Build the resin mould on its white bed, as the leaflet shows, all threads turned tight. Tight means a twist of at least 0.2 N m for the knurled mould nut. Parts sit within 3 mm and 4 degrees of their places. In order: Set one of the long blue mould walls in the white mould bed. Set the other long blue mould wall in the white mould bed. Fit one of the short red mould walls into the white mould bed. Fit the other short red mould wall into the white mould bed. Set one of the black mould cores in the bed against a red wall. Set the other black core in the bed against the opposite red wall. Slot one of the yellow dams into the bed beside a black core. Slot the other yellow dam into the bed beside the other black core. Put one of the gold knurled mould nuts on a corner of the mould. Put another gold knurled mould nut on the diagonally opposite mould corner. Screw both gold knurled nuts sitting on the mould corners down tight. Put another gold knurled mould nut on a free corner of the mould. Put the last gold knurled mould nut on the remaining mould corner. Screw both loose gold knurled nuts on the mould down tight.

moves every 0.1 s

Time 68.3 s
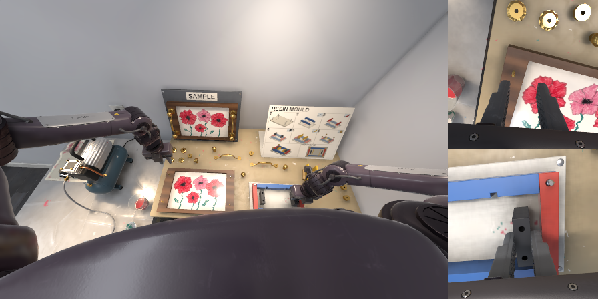C558 R580686290499600500600501494017e621559261 L424665330500600500599500512030e387552283

R499506499
hold
hold
R500500499500500500510
R500500499500500500507
hold
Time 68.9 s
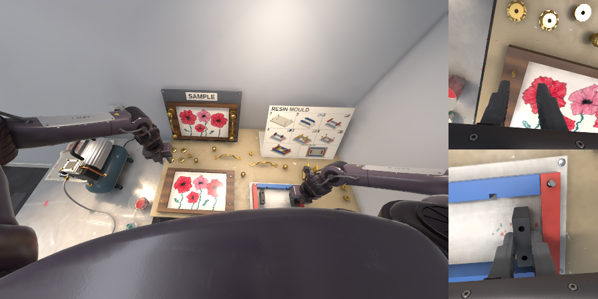C558 R580687290499600500600501494023e621560262 L424665330500600500599500512030e387552283

hold
R500493499
R502481501
R512476509500502500492
R526480521500505500500
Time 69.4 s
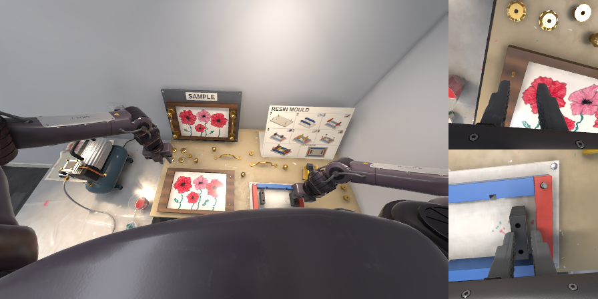C558 R581682291499600500600501494017e622556258 L424665330500600499599500512030e387551283

R537488530500507500500
R541495534500508500500
R541499534500508500500
R540499534500508499500
R539499533500507499500
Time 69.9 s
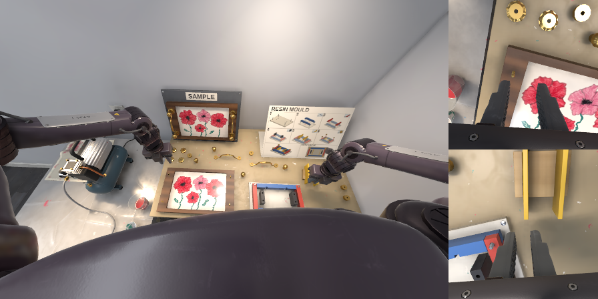C558 R602678308499600500598501480016e622556259 L424665330500600499599500512030e386552283

R537501531500507500500
R530504525500506500500
R518509515
R508509506501501499500
R502504501
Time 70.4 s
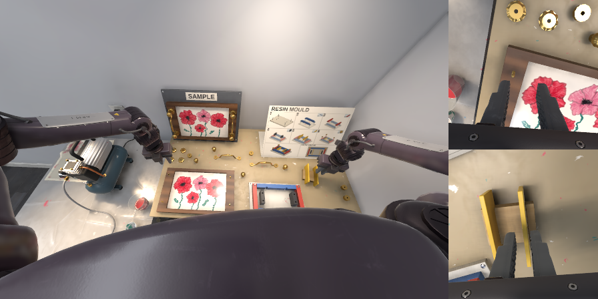C558 R618682321499600500596501471016e619560266 L424665329500600499599500512030e386551282

hold
hold
hold
R500508498500498500500e496503509
R500516498499497500500
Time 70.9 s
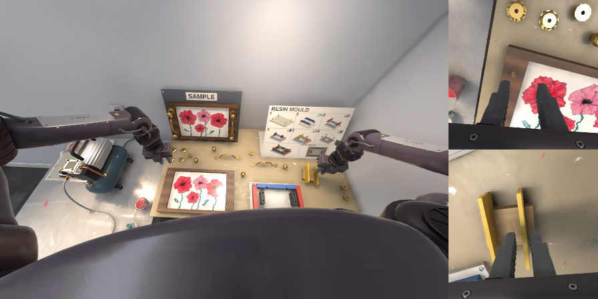C558 R618682322500600500596501471016e618561268 L424665330500600500599500512030e386551283

R499517499
R499514498500499499500
R499507498
R499501498
hold
